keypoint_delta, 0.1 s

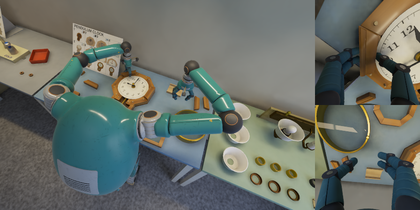R 197 707 549, -1 100 0, -98 -1 20, 47, tips 0 -32 146, 12 32 147, -12 32 147. L -167 850 887, 0 100 1, 33 1 -94, 31, tips 0 25 145, 12 -24 146, -12 -23 146. Base. Camera 907, 6 82 57, 100 -7 0

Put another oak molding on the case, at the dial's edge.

R500500500504500499496500501t500499500i500501500m500501500 L500501501495500513504500487t500500501i500501500m500501500 B500500500
